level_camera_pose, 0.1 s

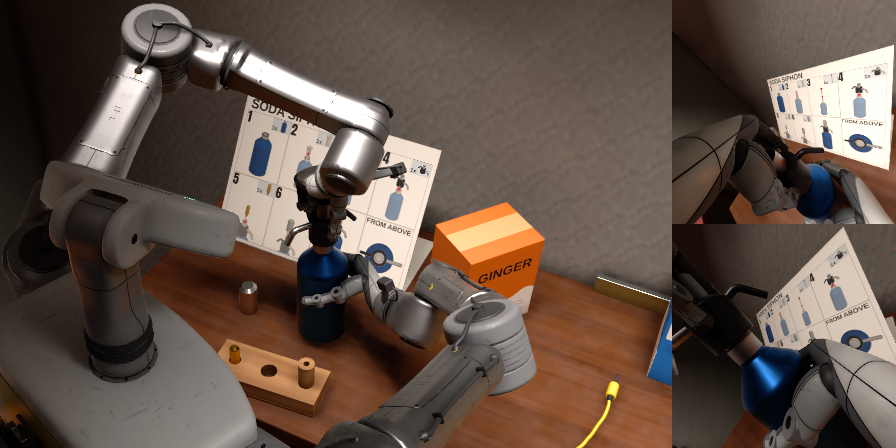R -8 1087 1150, -95 26 16, 16 -1 99, 77, tips 10 -1 133, 25 94 136, 8 91 137, -10 95 132. L 9 949 1142, 1 100 3, 47 2 -88, 50, tips 14 -22 134, 25 -94 138, 7 -81 136, -11 -46 60. Base. Camera 1212, 2 64 77, 100 -3 0
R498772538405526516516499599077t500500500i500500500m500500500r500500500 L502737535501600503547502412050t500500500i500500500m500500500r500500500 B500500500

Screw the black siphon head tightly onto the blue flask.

R498772537405527516516500599062t491531498i499481500m499475494r500494500 L502740535501600503547502412035t498481496m500520493
